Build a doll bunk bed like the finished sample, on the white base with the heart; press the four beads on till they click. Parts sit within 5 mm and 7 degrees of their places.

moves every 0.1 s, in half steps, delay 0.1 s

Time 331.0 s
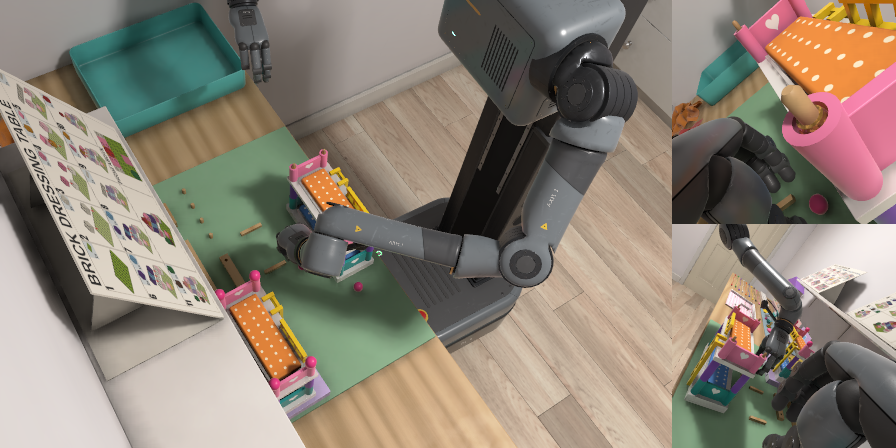C560 R478792511508594467520466408022t517528623i525566624m506566624r487540566e519699588 L504836423501600500552500415034t517478624i526428625m506428624r487460566e600770392

L504542507
L502534502
L502524500
L502512500
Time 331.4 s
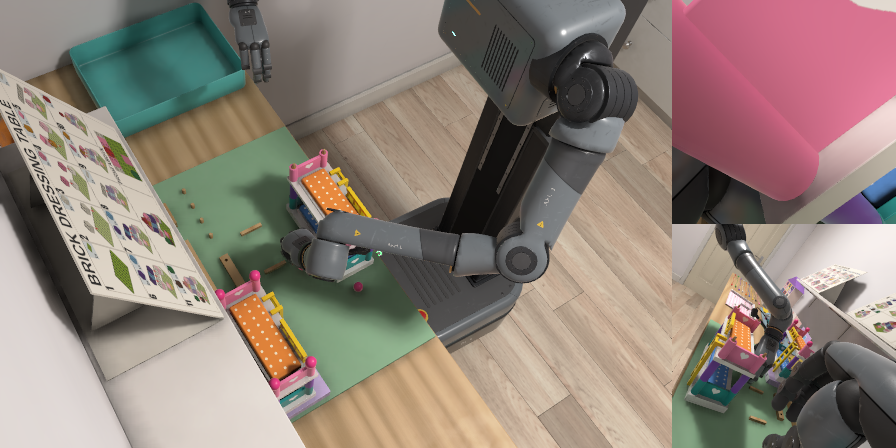C560 R478792511508594467520466408022t517528623i525566624m506566624r487540566e519699588 L505845426501600501552500415034t517478624i526428625m506428624r487460566e599772395

L500504500
hold
hold
Lt500496500i500504500m500503500
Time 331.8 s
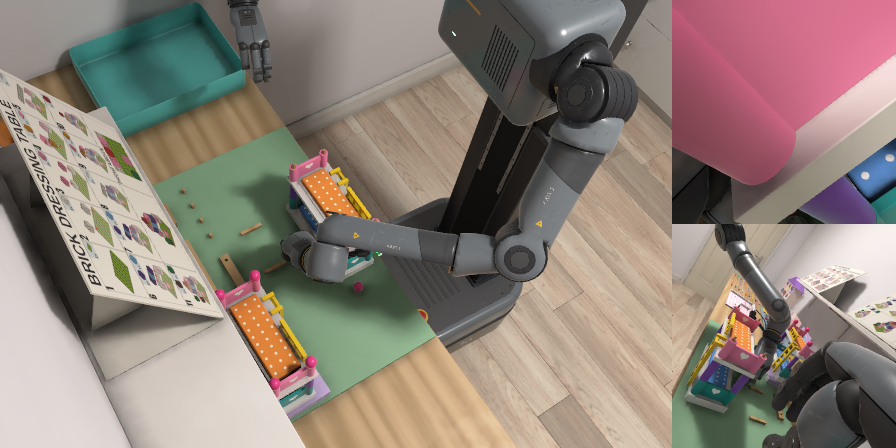C560 R478792511508594467520466408022t517528623i525566624m506566624r487540566e519699588 L505847426501600501552500415034t517478624i526428625m506428624r487460566e599772396

Lt500494500i499506500m500505500
Lt500494500i499506500
Lt500495500i499507500m500505500
Lt500496500i499507500m500505500
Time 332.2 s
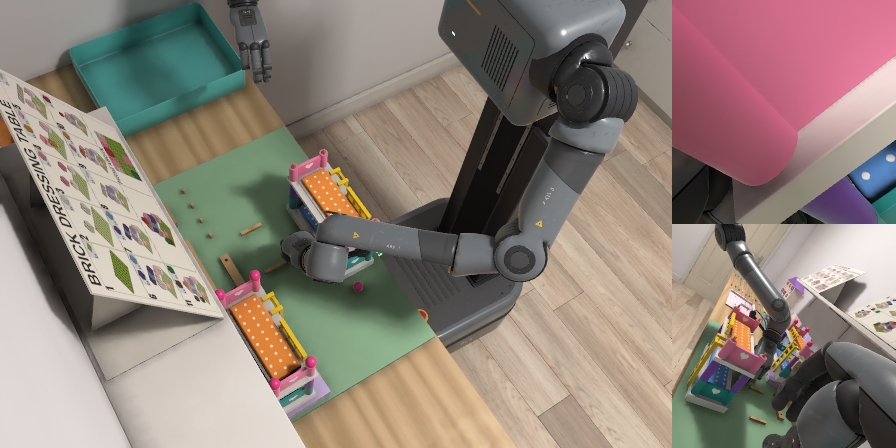C560 R478792511508594467520466408022t517528623i525566624m506566624r487540566e519699588 L505847426501600501552500415021t517472624i525435625m506433625r487460566e599772396

Lt500496500i499507500m500505500
Lt500495500i499507499m500505500
Lt500499500i500504499m500505500
Lt500497499i500504499m500501500
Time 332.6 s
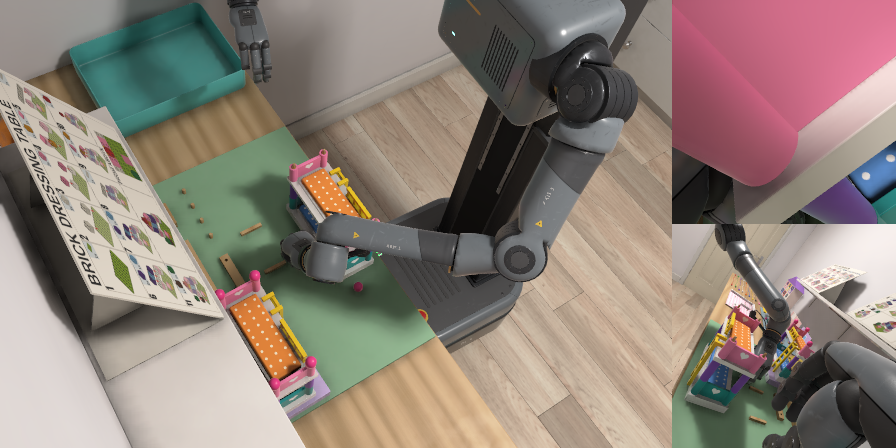C560 R478792511508594467520466408022t517528623i525566624m506566624r487540566e519699588 L505846426501600501552500415014t517470624i525441625m506438625r487460566e599772396

Lt501490497i500506498m500503498r500500499
Lt502484495i499508497m500504497r500500497
Lm500505497
L500496500t502485496m500506498r500500497
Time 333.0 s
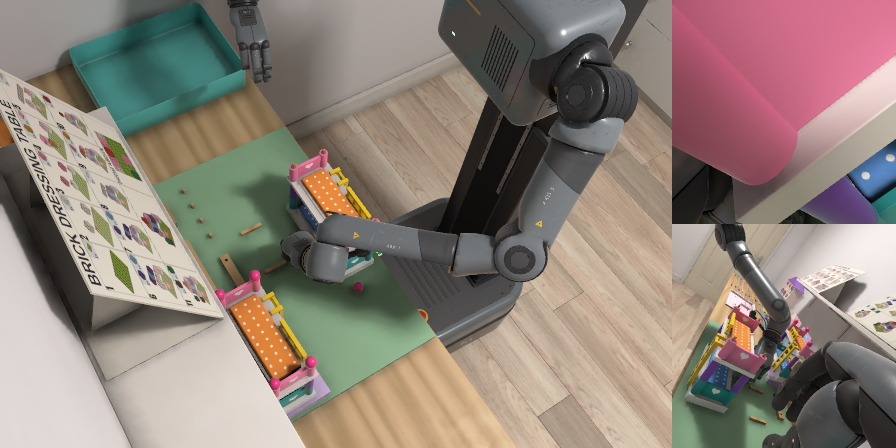C560 R478792511508594467520466408022t517528623i525566624m506566624r487540566e519699588 L505847426501600500552500415011t517468623i524442625m506439624r487460564e599772396

L500484500500502500500r500500497
L498466502500506500500i499508498r500500497
L493448504500512500500t502485495i499509497m500507497r500500497
L485434505500516500500r500500497
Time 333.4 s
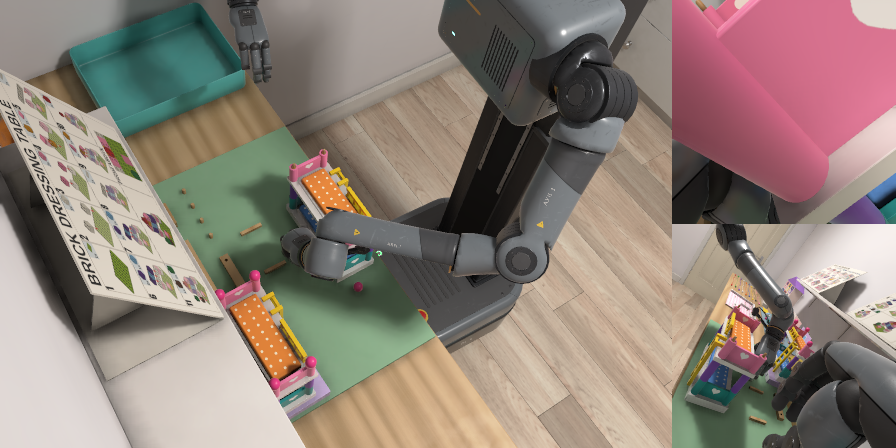C560 R478792511508594467520466408022t517528623i525566624m506566624r487540566e519699588 L505842426501600500550500413011t517467624i524442625m506438625r487460561e599771395

L470420512500522500500
L459410520502524500500r500499498
L454406527502526500500
L456408535500526500500
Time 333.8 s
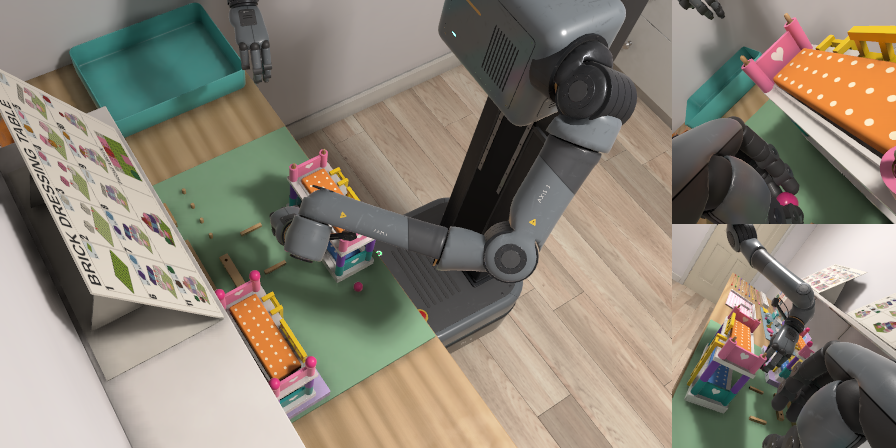C560 R478792511508594467520466408022t517528623i525566624m506566624r487540566e519699588 L497822430500600501532501405011t517468623i524442625m506439624r487459558e588764392

L468412543500526498500t502484495r500499499
L484416552502526498500
L506426560502526500500
L525434566500526500500
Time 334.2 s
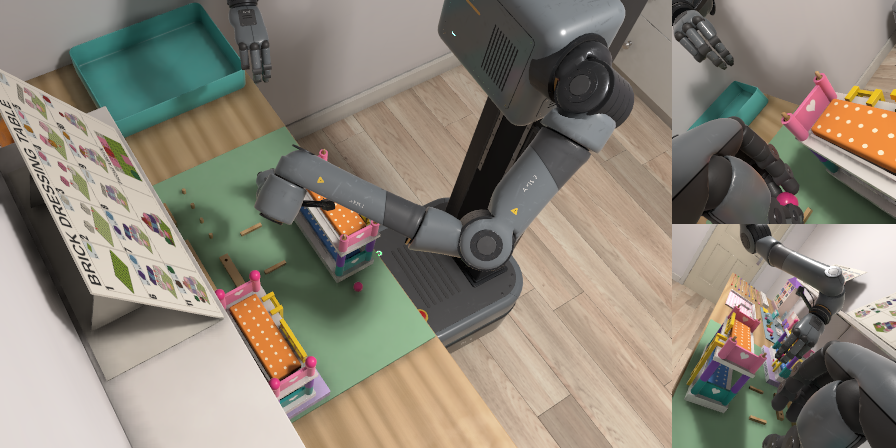C560 R478792511508594467520466408022t517528623i525566624m506566624r487540566e519699588 L493804441501600501513501401011t517468623i524442625m506439624r487458557e578758394

L547446570500526500500
L560454574500526500500
L564464577500526500500
L562472577502526498500
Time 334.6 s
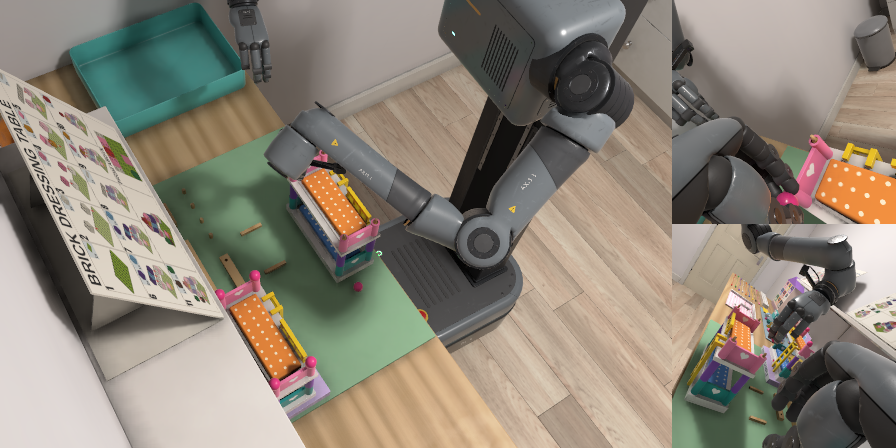C560 R478792511508594467520466408022t517528623i525566624m506566624r487540566e519699588 L505793456500600500494500400011t517468623i524442625m506439624r487458557e578758394

L551484571502522498500
L539496562502518498500
L523508544500514500500
L511516526500512500500
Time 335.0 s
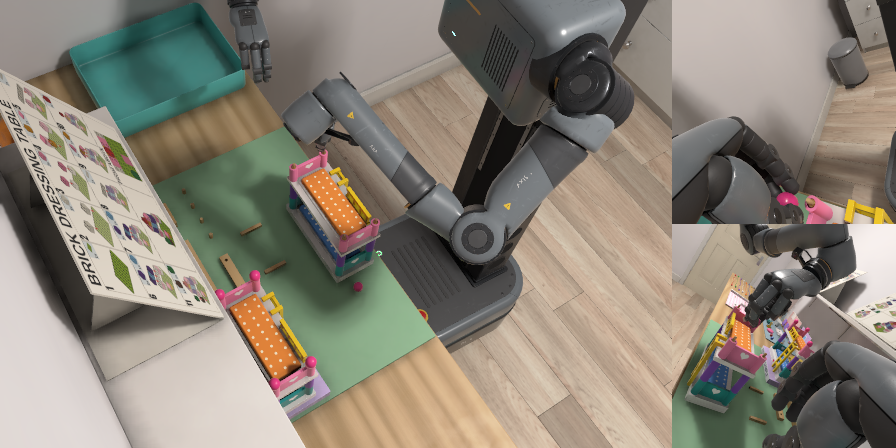C560 R478792511508594467520466408022t517528623i525566624m506566624r487540566e519699588 L513792469501600500480500402011t517468623i524442625m506439624r487458557e576760397

L504512511
hold
hold
hold
L500504500
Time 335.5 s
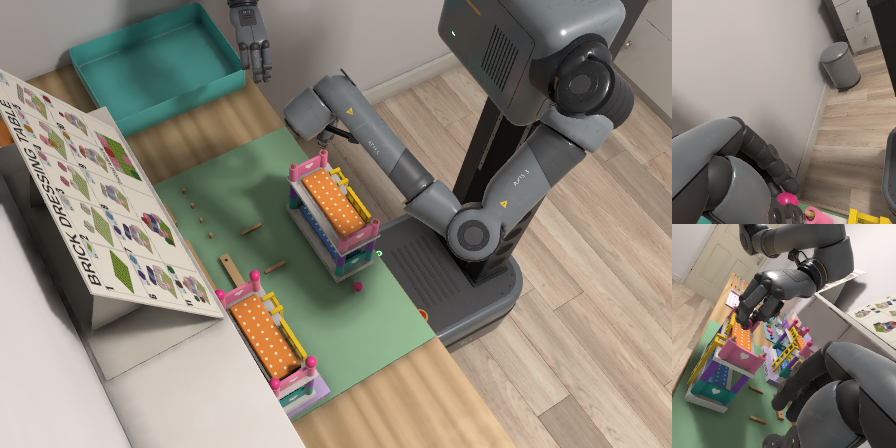C560 R478792511508594467520466408022t517528623i525566624m506566624r487540566e519699588 L514793471501600500477501403011t517468623i524442625m506439624r487458557e576760398

L500508500
L502510500
L502510500
L502512498
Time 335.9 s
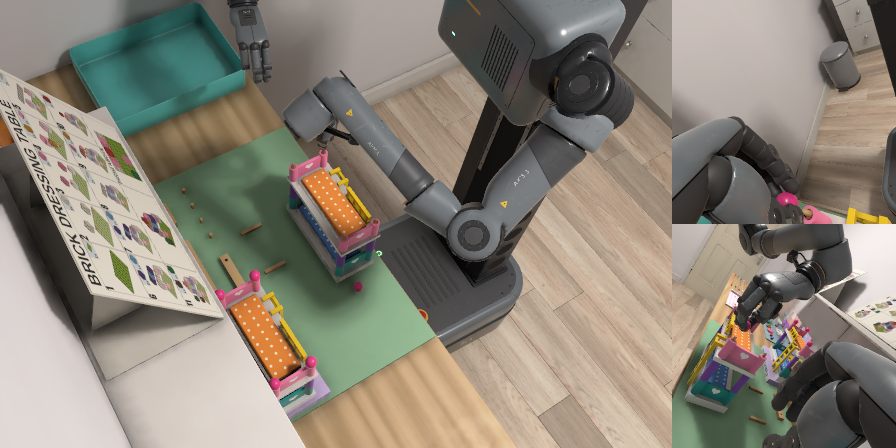C560 R478792511508594467520466408022t517528623i525566624m506566624r487540566e519699588 L514795471501600501477501403011t517468623i524442625m506439624r487458557e576761398

L502512498
L502510500
L500510500
L500512500
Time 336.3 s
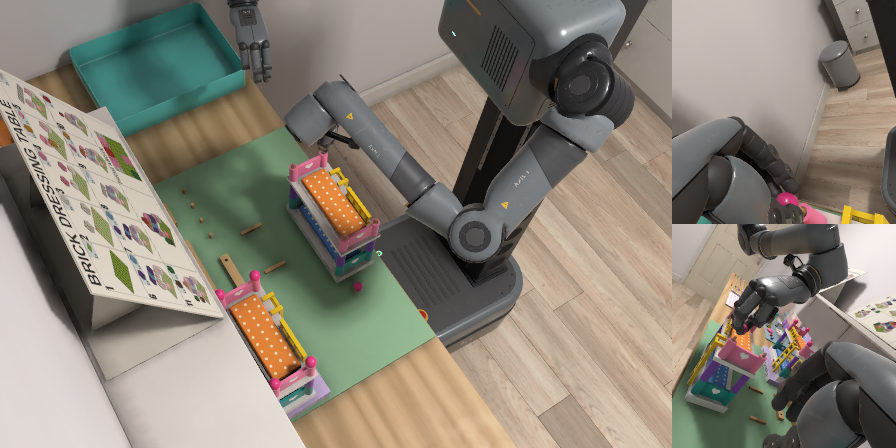C560 R478792511508594467520466408022t517528623i525566624m506566624r487540566e519699588 L514797471501600501477501403011t517468623i524442625m506439624r487458557e577761398

L502512500
L502512500
L500512500
L500510500
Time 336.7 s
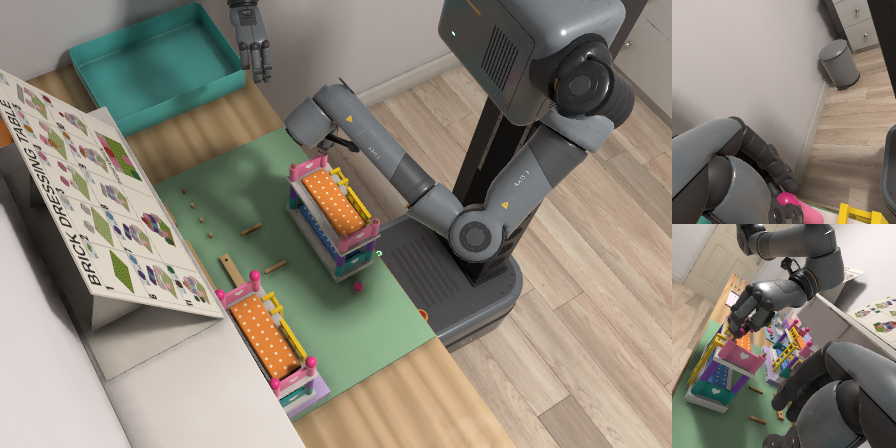C560 R478792511508594467520466408022t517528623i525566624m506566624r487540566e519699588 L514800471501600501477501403011t517468623i524442625m506439624r487458557e578762399

L500510500
L500510500
L500508500
L500500500
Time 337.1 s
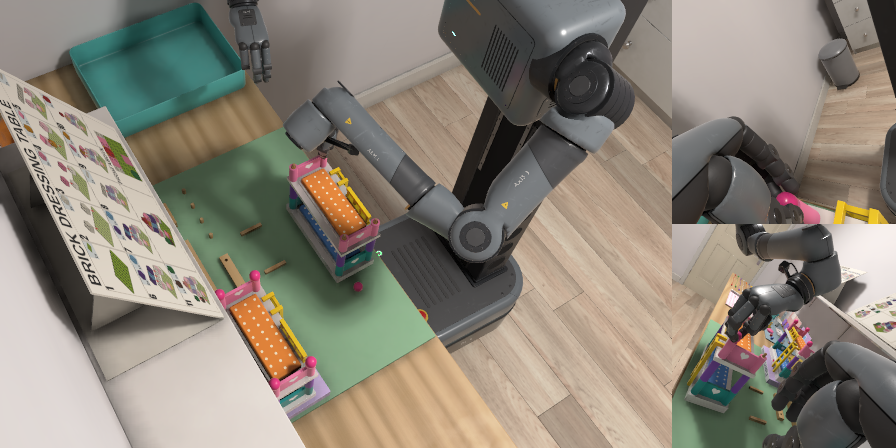C560 R478792511508594467520466408022t517528623i525566624m506566624r487540566e519699588 L514802471501600501477501403011t517468623i524443625m506439624r487458557e578763399

hold
hold
hold
hold
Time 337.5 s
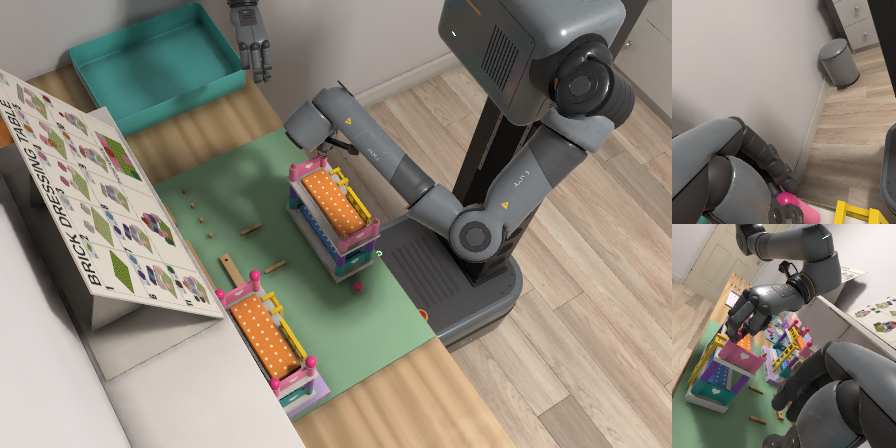C560 R478792511508594467520466408022t517528623i525566624m506566624r487540566e519699588 L514802471501600501477501403011t517468623i524443625m506439624r487458557e578763399

hold
Lt501485495r500499500
Lt501493498i500504499m500503499
L502500498t501500500i500499500m500499500r500501500
Lt500501500r500501500
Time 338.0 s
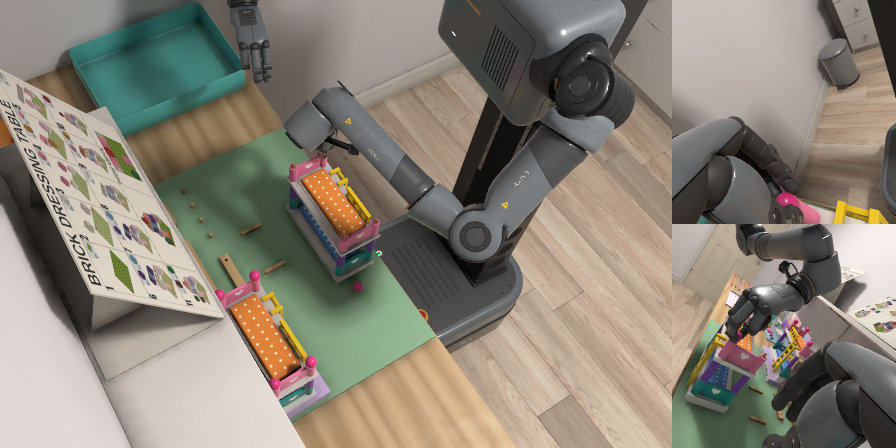C560 R478792511508594467520466408022t517528623i525566624m506566624r487540566e519699588 L514802471501600501477501403012t517469624i524442625m506438624r486457557e578763399

Lt500501500i500499500m500498500
Lt500502500i500498500m500498500
Lt500503500i500497500m500497500
Lt500506500i501489499m500493500r500501504
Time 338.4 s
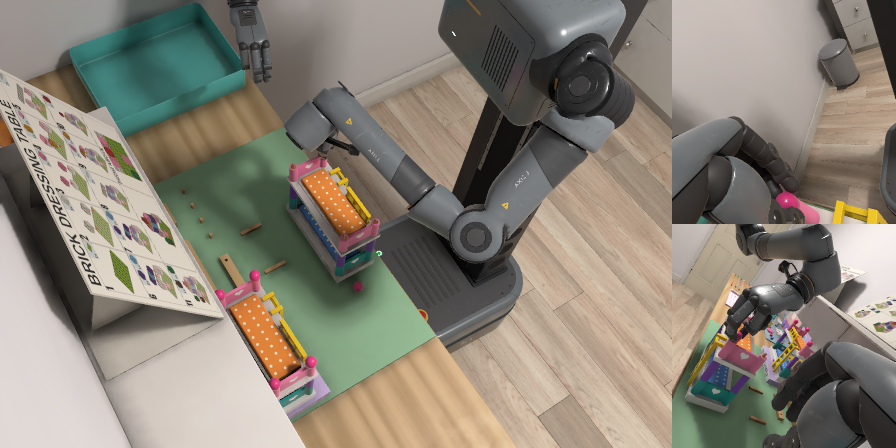C560 R478792511508594467520466408022t517528623i525566624m506566624r487540566e519699588 L514802470501600501477501403017t517471624i525439625m506435624r487458557e578763399

Lt500504500i501491499m500495500r500501505
Li501494500m500498500r500500507
Li500499500r500500506
L498494500
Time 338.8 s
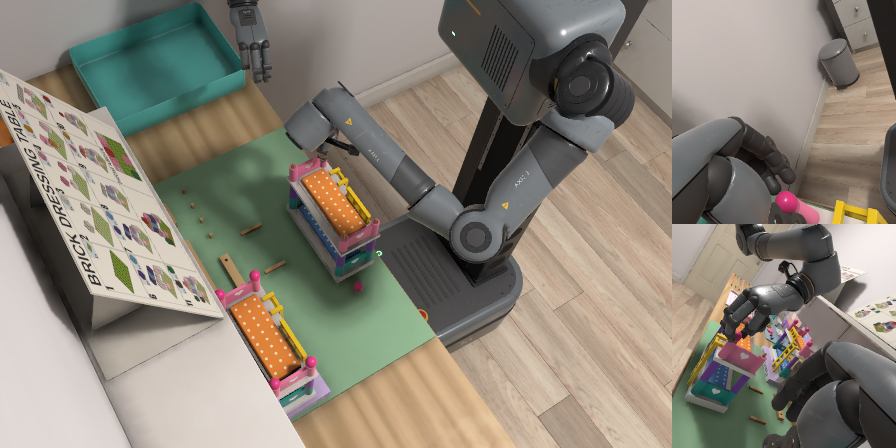C560 R478792511508594467520466408022t517528623i525566624m506566624r487540566e519699588 L514802470501600501477501403028t517475624i526431625m506431624r487459563e578763399

L498484500
L498478500r500501501
L498480498498500502500
L500486498r500500501
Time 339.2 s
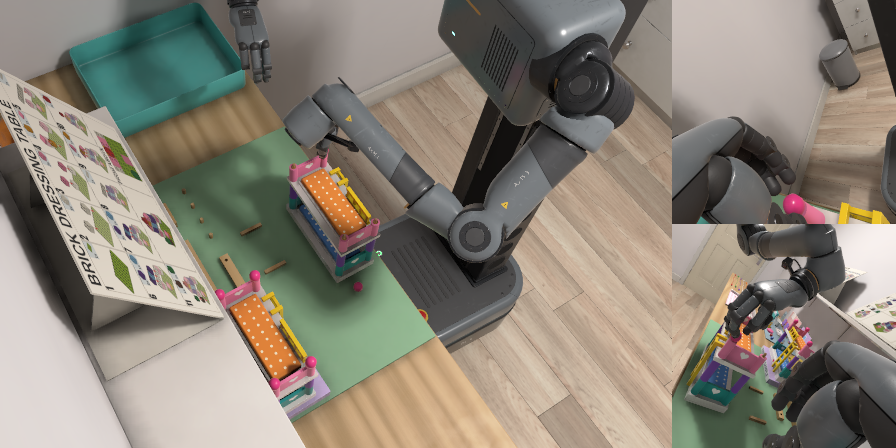C560 R478792511508594467520466408022t517528623i525566624m506566624r487540566e519699588 L514798470500600500477500403027t517475624i526431624m506432624r487460566e577762398

hold
hold
Lt500499500
Lt500495500i500504500m500504500
hold
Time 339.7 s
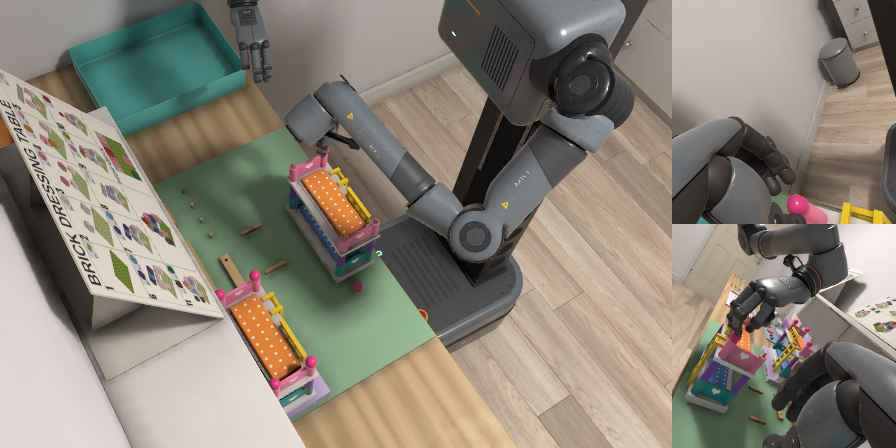C560 R478792511508594467520466408022t517528623i525566624m506566624r487540566e519699588 L514797470500600500477500403025t517474624i525432624m506432624r487460567e577761398

Lt500495500i500504500m500505500
Lt500495500i500504500m500505500
Lt500496500i500504500m500504500
Lt500496500i500504500m500505500
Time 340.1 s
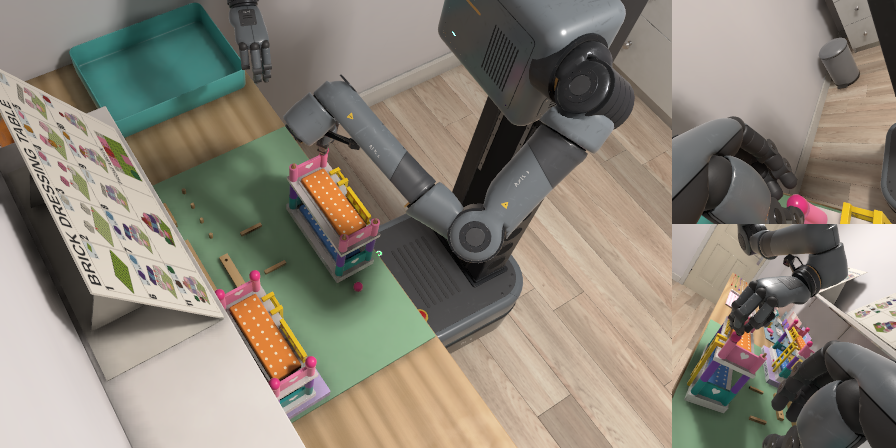C560 R478792511508594467520466408022t517528623i525566624m506566624r487540566e519699588 L514797470500600500477500403013t517468624i525438624m506439624r487460567e577761398

Lt500495500i500504500m500505500
Lt500495500i500504500m500505500
Lt500495500i500505500m500505500
Lt500495500i500505500m500505500
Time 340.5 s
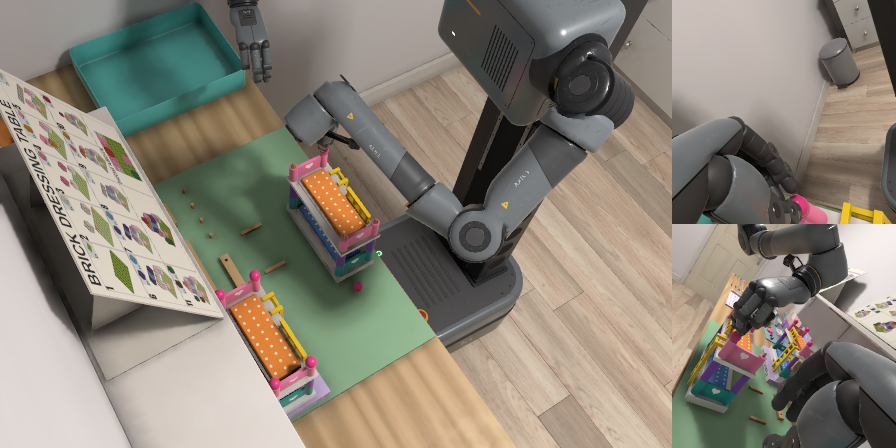C560 R478792511508594467520466408022t517528623i525566624m506566624r487540566e519699588 L514797470500600500477500403002t517462624i524442625m506444625r487460567e577761398

Lt500495500i500505500m500504500
Lt500499500i500502500m500501500
Lt501492497i500504498m500504498r500500499
L500502500t502483493i499509496m500508496r500500497
L500506500t503475489i499513495m500512494
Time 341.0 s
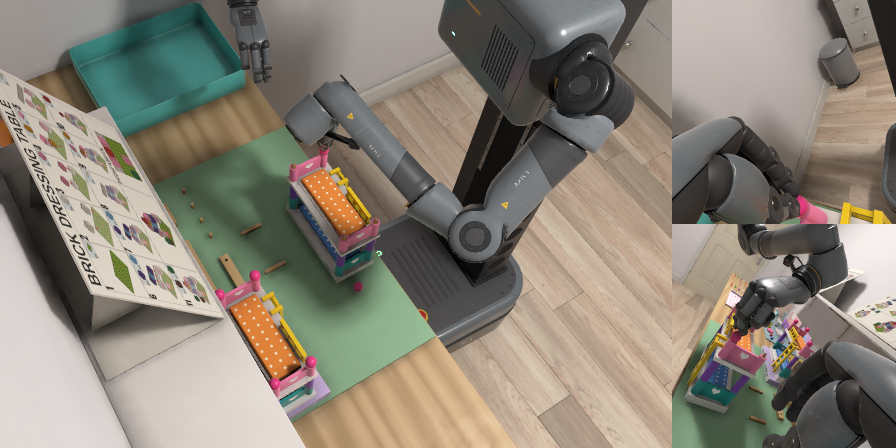C560 R478792511508594467520466408022t517528623i525566624m506566624r487540566e519699588 L514797470500600500477500403000t517457623i524447624m506449624r487460566e577761398

L500506500t502484494i499508497m500507497r500500497
L500506500t501494498i500504499m500502499r500500497
L500510500t501493497i500505498m500502499r500500497
L500514500t502489496i499507498m500504498r500500497
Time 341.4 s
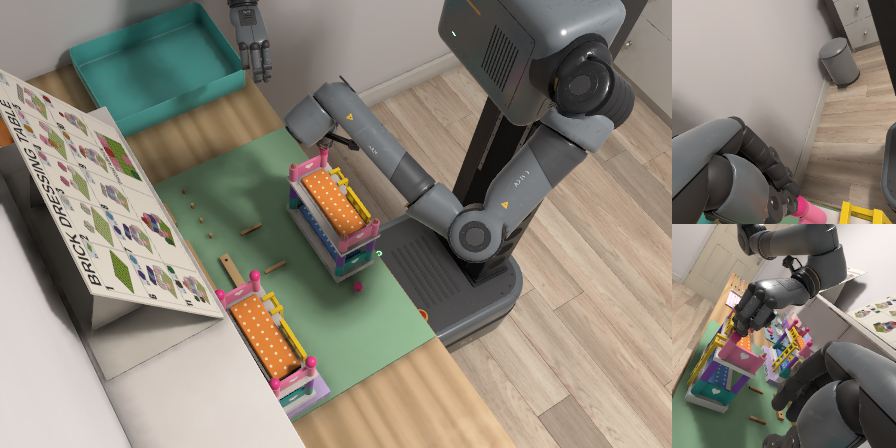C560 R478792511508594467520466408022t517528623i525566624m506566624r487540566e519699588 L514798470500600500477500403000t517456623i524446625m506451623r487459562e577762399

L502516500t502488495r500500497
L502522498t501493498i500504499m500501500r500499498
L499524496t501495499m500500501r500499501
L499528496i500504498r500500502
